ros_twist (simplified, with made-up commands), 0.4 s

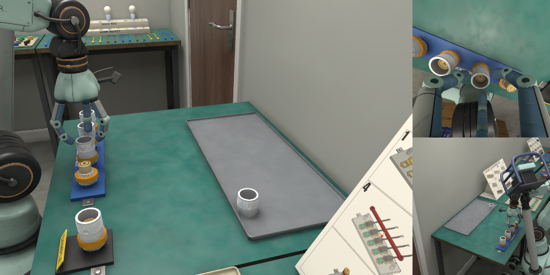R 152 47 95, -1 0 -100, -12 -99 0, 52, tips 0 -33 146, 31 14 146, -28 20 147. Base. Camera 237 -691 444, 23 86 -46, 97 -26 0

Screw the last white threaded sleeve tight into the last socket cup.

twist: {linear: {x: 0.135, y: -0.110, z: 0.045}, angular: {x: 0.00, y: -0.02, z: 1.06}}
gripper: {position: 0.053}
thumb: {thumb_x: 0.000, thumb_y: 0.000, thumb_z: 0.000}
index: {index_x: -0.005, index_y: 0.003, index_z: 0.000}
middle: {middle_x: 0.000, middle_y: -0.002, middle_z: 0.000}
cmd_vel: {linear: {x: 0.000, y: 0.000}, angular: {z: 0.000}}
